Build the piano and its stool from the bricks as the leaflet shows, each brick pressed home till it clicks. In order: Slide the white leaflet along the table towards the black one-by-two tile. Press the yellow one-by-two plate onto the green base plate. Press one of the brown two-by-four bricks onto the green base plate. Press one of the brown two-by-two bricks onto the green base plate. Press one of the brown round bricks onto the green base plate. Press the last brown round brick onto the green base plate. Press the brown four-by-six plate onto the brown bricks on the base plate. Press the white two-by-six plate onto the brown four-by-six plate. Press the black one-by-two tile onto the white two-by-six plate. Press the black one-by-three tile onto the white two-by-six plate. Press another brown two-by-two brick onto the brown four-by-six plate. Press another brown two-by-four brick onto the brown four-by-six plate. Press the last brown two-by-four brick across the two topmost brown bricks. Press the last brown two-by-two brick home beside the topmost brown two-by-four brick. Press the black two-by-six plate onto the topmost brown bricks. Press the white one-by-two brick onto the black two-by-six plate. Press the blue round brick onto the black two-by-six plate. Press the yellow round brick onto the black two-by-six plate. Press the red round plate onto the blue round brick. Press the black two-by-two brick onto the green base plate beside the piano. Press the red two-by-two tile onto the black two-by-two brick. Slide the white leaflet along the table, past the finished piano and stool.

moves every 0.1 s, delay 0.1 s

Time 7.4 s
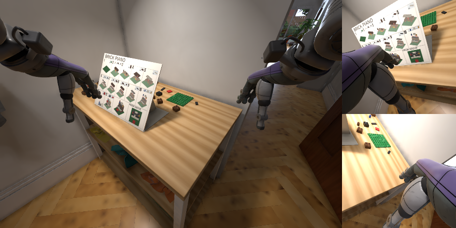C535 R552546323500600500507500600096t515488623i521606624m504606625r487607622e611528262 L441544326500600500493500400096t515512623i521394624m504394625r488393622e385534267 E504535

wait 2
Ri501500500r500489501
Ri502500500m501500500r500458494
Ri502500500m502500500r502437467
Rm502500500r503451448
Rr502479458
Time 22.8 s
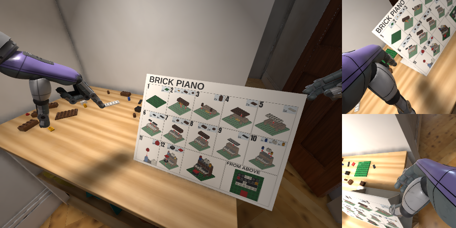C535 R585531318418556492525548584037t515521624i524573625m506572625r490540566e622535238 L443542315500600500424500435072t515512623i515395624m506456575r490460567e380535258 E504535

E579500
E598500
E597500
E574500
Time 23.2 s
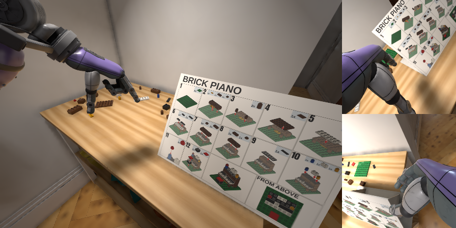C535 R606531291419556515547548574037t515521624i524573625m506572625r490540566e620535204 L468542327500600500409500458071t515512623i515395624m506457574r490460566e392535289 E520535

hold
hold
hold
hold
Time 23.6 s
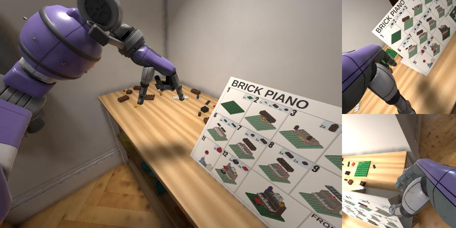C535 R618531262425556535564548560037t515521624i524573625m506572625r490540566e610535175 L494542332500600500402500482071t515512623i515395624m506457574r490460566e410535314 E535535

hold
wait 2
L494508512500495500500t500495501i500509501
L488516525499490501500t500490501i500515501
L481521534499484501500t500488501i500515496
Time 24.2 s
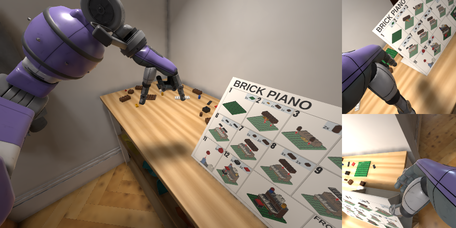C535 R618531262425556535564548559037t515521624i524573625m506572625r490540566e609535175 L493544334500600500402500480069t515511623i515398625m506457574r490460566e409535314 E535535

L477522539500479500500t500489499i500513489
L474523541501474500500t500489494i501512484
L475522539501472500500t500488486i501511488
L476522539501471500500t500489484i501510493
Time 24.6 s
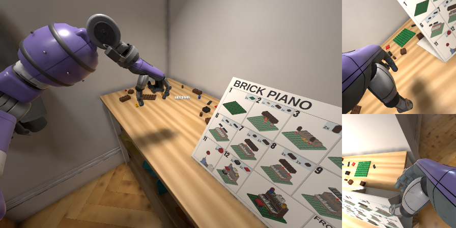C535 R618531262425556535564548559037t515521624i524573625m506572625r490540566e609535174 L484553350499600499412499452042t515495623i516419614m506457574r490460566e403535308 E535535

L477521537501471500500t501490488i501509498
L478519535501471500500t501488495i501505500
L479519534501471500500t500496500i500502500
L480519534500471500500t500493498i501510497m500500498r500500498
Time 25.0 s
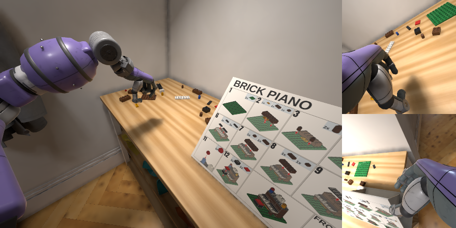C535 R618531262425556535564548559037t515521624i524573625m506572625r490540566e609535174 L474562366500600499441499419022t516480607i517431608m506457574r490460566e400535306 E535535

L479519535500470500500t500499499i500501500m500499500r501500500
L479519535501471500500t501498499m500500501r500500501
L479520535501471501500r500500501e514509511
L478521537501471501500
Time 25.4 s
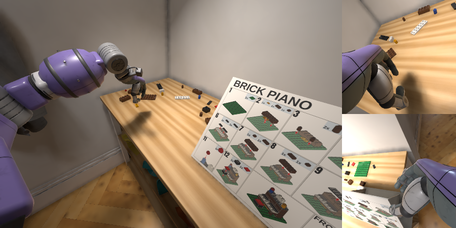C535 R618531262425556535564548559037t515521624i524573625m506572625r490540566e609535174 L464571381501600499481499402016t517476606i517433607m506456574r490460566e404539309 E535535

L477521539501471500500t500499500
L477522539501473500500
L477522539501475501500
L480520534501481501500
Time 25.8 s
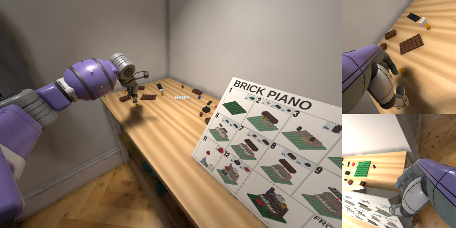C535 R618531262425556535564548559037t515521624i524573625m506572625r490540566e609535174 L454580398501600499524499403015t517475606i517432608m506457574r490460566e413544315 E535535

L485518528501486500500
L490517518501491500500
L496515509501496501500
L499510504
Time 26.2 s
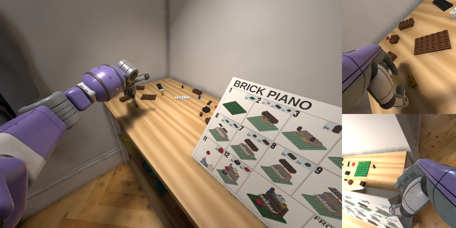C535 R618531262425556535564548559037t515521624i524573625m506572625r490540566e609535174 L446589410500600500545499411015t517474606i517432608m506457574r490460566e424548320 E535535

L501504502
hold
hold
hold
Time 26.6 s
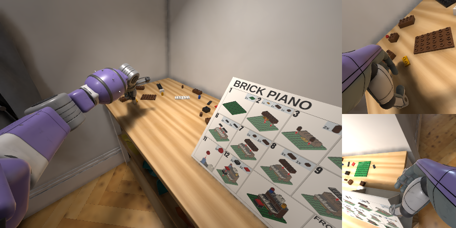C535 R618531262425556535564548559037t515521624i524573625m506572625r490540566e609535174 L446591411499600500546500411015t517474606i517432608m506457574r490460566e425549321 E535535

hold
L497491498499499500500
L492482495499497500500
L479482490500491500500
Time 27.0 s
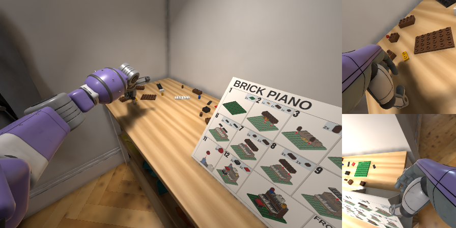C535 R618531262425556535564548559037t515521624i524573625m506572625r490540566e609535174 L445590411499600500546500411015t517474606i517432608m506457574r490460566e425548321 E535535

L465488484500486500500
L458493481500482500500e474490488
L457495481500480499500
L463497483500483499500
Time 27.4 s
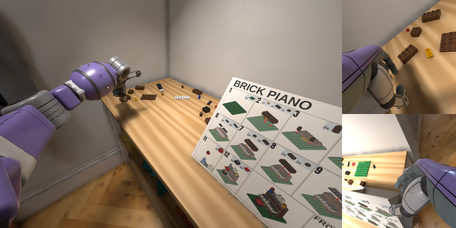C535 R618531262425556535564548559037t515521624i524573625m506572625r490540566e609535174 L432584405499600500563500422015t517474606i517432608m506457574r490460566e416545317 E535535

L469498486500487500500
L474498488499490500500
L481498491499494500500
L489499495500497500500
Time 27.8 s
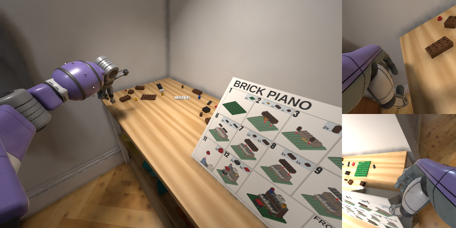C535 R618531262425556535564548559037t515521624i524573625m506572625r490540566e609535174 L418583399501600500578500437015t517474606i517432608m506457574r490460566e409542312 E535535

hold
hold
hold
B500501498
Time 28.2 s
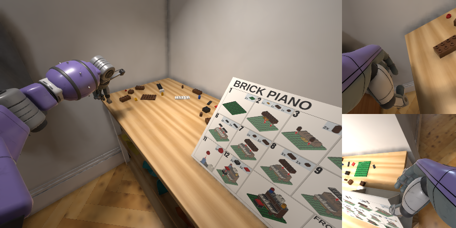C535 R618531262425556535564548559037t515521624i524573625m506572625r490540566e609535174 L415583397501600500580500439015t517474606i517432608m506457574r490460566e407541311 E535535

B501506492
B502514483
B503521475
B504526467
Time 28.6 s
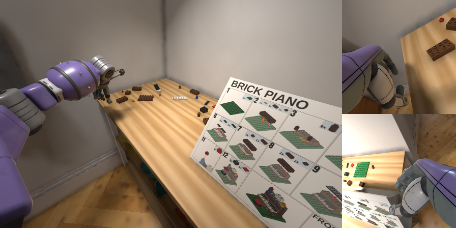C535 R618531262425556535564548560037t515521624i524573625m506572625r490540566e610535175 L415582397500600500579500439015t517474606i517432608m506457574r490460566e406541310 E535535

B505530462
B506532459
B506533459
B506532460
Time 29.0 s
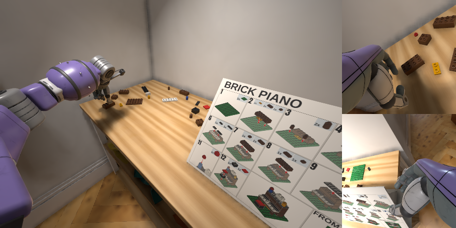C535 R618531262425556535564548559037t515521624i524573625m506572625r490540566e609535175 L415583397501600500579500439015t517474606i517432608m506457574r490460566e407541312 E535535

B505530463
B504525469
B504519475
B503513483
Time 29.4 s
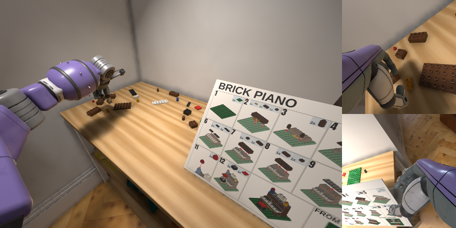C535 R618531262425556535564548559037t515521624i524573625m506572625r490540566e610535174 L415583397501600500579500439015t517474606i517432608m506457574r490460566e407541311 E535535

B501506492
hold
hold
hold
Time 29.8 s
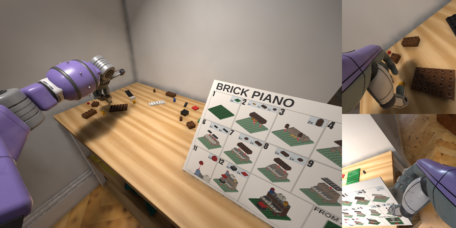C535 R618531262425556535564548559037t515521624i524573625m506572625r490540566e609535175 L415583397501600500579500439015t517474606i517432608m506457574r490460566e407541312 E535535

hold
hold
hold
L502486501500501500500
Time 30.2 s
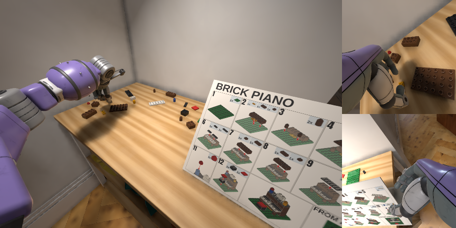C535 R618531262425556535564548559037t515521624i524573625m506572625r490540566e609535174 L415583397501600500579500439015t517474606i517432608m506457574r490460566e407541311 E535535

L502472501499503501500
L499459499499505501500
L493455497500507500500
L481473490501508500500
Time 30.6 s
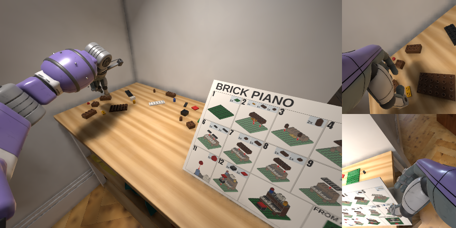C535 R618531262425556535564548559037t515521624i524573625m506572625r490540566e609535174 L415572397500600499577500436015t517474606i517432608m506457574r490460566e408539312 E535535

L473500485500508500500
L480528488500508500500
L491545494500508499500
L498547498500506499500
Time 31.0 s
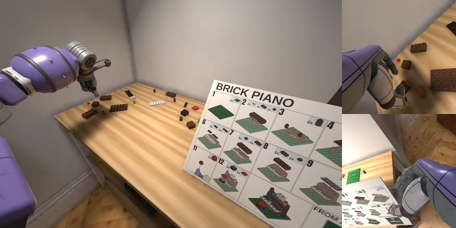C535 R618531262425556535564548559037t515521624i524573625m506572625r490540566e610535175 L407573392499600500567500426015t517474606i517432608m506457574r490460566e398534304 E535535

L499542500500504500500
L500532500500503500500
L500523500
L500513500
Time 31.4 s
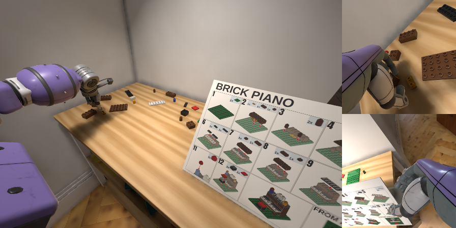C535 R618531262425556535564548559037t515521624i524573625m506572625r490540566e609535174 L406590392500600500563500422015t517474606i517432608m506457574r490460566e396534302 E535535

L500505500
hold
hold
hold
L502506505
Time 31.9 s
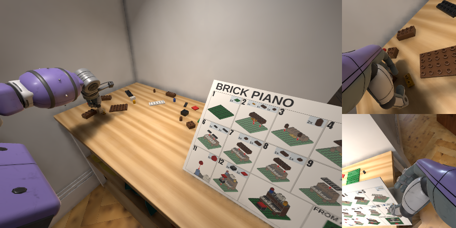C535 R618531262425556535564548559037t515521624i524573625m506572625r490540566e609535174 L406592392500600500563500422015t517474606i517432608m506457574r490460566e396534302 E535535

L504513510501499500500
L504515509
L502512504
L501507501500500500500
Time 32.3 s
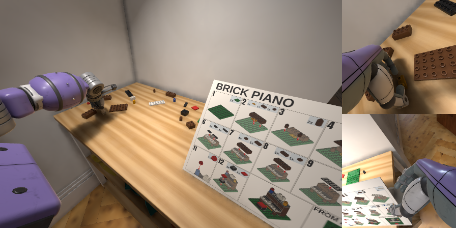C535 R618531262425556535564548559037t515521624i524573625m506572625r490540566e609535174 L407597395500600500563500423015t517474606i517432608m506457574r490460566e398538304 E535535

hold
L500500500
hold
Lt500498500i500503500
Lt500495500i500505500
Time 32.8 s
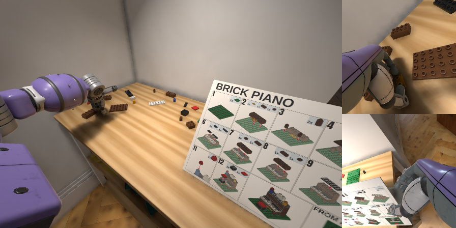C535 R618531262425556535564548559037t515521624i524573625m506572625r490540566e609535174 L408598395500600500563500423015t517474606i517432608m506457574r490460566e399539304 E535535

hold
Li500505500
Lt500501500i500502499
Lt501499499i501504498m500500498r500500498
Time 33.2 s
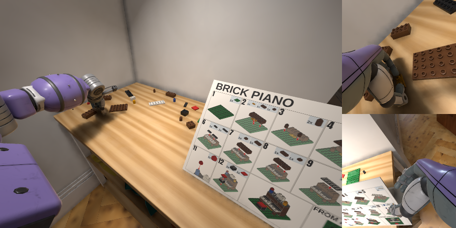C535 R618531262425556535564548559037t515521624i524573625m506572625r490540566e609535174 L407598395500600500563500423010t517471607i517435608m506457574r490460566e399539304 E535535

Lt501496498i501505497m500500497r500500497
L500498500m500500497r500500497
L501495500500501500500t500494498i501506498m500500497r500500497
L502488500500504500500m500500497r500500497
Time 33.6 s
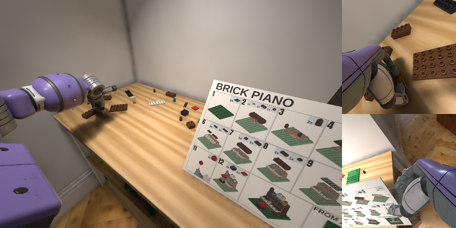C535 R618531262425556535564548559037t515521624i524573625m506572625r490540566e609535174 L408597395500600500563500422010t518472607i518436608m506457571r490460563e399538304 E535535

L504482499499508500500m500500497r500500497
L505479498499516500500m500500497r500500497
L505480496500524500500
L504481496500528500500m500500497r500499497
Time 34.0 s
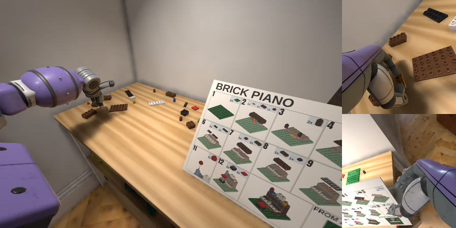C535 R618531262425556535564548559037t515521624i524573625m506572625r490540566e609535174 L409591395500600499552500415010t517472607i518436608m506457568r490460560e397535302 E535535

L505483496500528500500
L505484496500527499500m500500497
L505485495500527499500m500499498r500499499e493493491
L505484495500528500500
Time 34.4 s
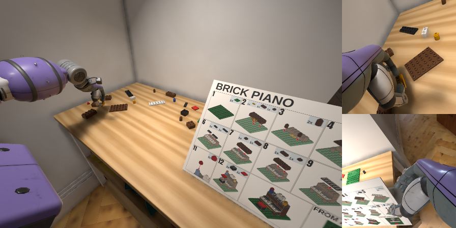C535 R618531262425556535564548559037t515521624i524573625m506572625r490540566e609535174 L411582393500600500508500400010t517472607i518436608m506457564r490459557e392528297 E535535

L506483495500528500500
L506482494500526500500
L506483494500522499500
L504490497500512499500
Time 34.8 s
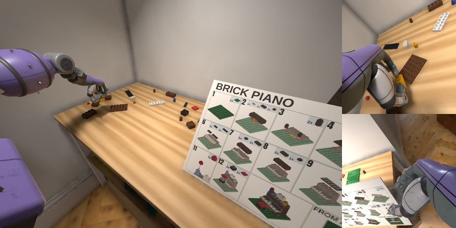C535 R618531262425556535564548559037t515521624i524573625m506572625r490540566e609535174 L414575390500600500469500405010t517472607i518436608m506456563r490458556e391527295 E535535

L501496499500504500500
hold
L500500500
hold
B499502496
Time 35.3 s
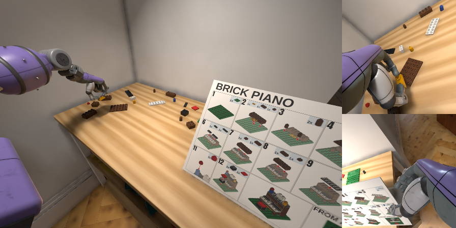C535 R618531262425556535564548559037t515521624i524573625m506572625r490540566e609535174 L415573390500600500462500408010t517472607i518436608m506456563r490458556e391527295 E535535

B497505489
B494510480
B491514473
B489518465
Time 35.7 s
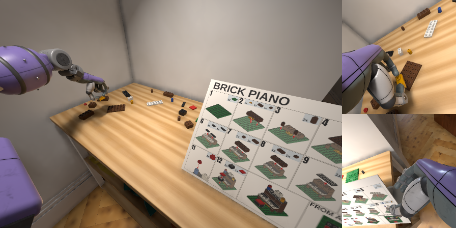C535 R618531262425556535564548559037t515521624i524573625m506572625r490540566e609535174 L415573390500600500462500408010t517472607i518436608m506456563r490458556e391527295 E535535

B488521458
B486525451
B484528445
B483530441
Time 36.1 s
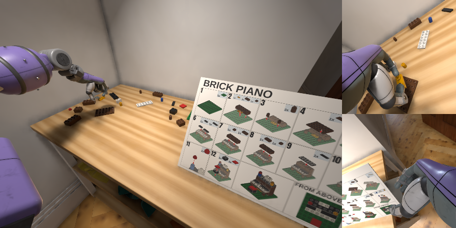C535 R618531262425556535564548559037t515521624i524573625m506572625r490540566e609535174 L415573390500600500462500408010t517472607i518436608m506456563r490458556e391527295 E535535

B482533436
B481536431
B480538427
B479538425
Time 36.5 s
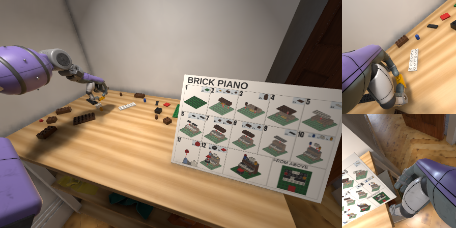C535 R618531262425556535564548559037t515521624i524573625m506572625r490540566e609535175 L415573390500600500462500408010t517471607i518436608m506456563r490458556e391527295 E535535

B479539423
B478540422
B478540422
B479539424
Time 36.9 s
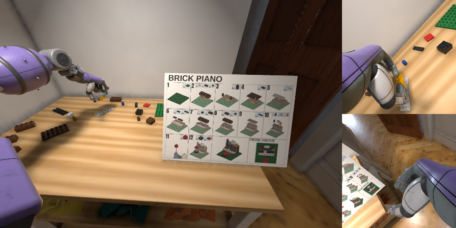C535 R618531262425556535564548559037t515521624i524573625m506572625r490540566e609535174 L415573390500600500462500408010t517471607i518436608m506456563r490458556e391527295 E535535

B480538427
B480537429
B481534433
B482532437
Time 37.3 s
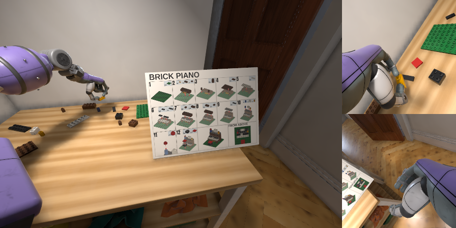C535 R618531262425556535564548559037t515521624i524573625m506572625r490540566e609535174 L415573390500600500462500408010t517471607i518436608m506456563r490458556e391527295 E535535

B484530442
B485528446
B486524453
L500500500 B488520460
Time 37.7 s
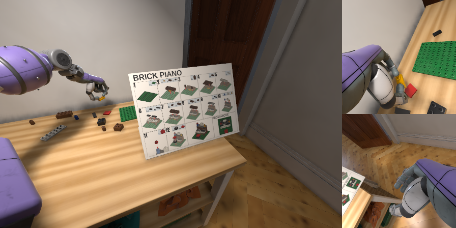C535 R618531262425556535564548559037t515521624i524573625m506572625r490540566e610535174 L415573390500600500462500408010t517471607i518436608m506456563r490458556e391527295 E535535

B491516467
B493513474
B495508483
B497504490
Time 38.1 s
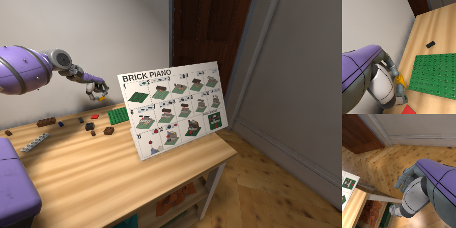C535 R618531262425556535564548559037t515521624i524573625m506572625r490540566e610535174 L415573390500600500462500408010t517471607i518436608m506456563r490458556e391527295 E535535

hold
Lt501494496i501505498m500499499r500499500
hold
hold
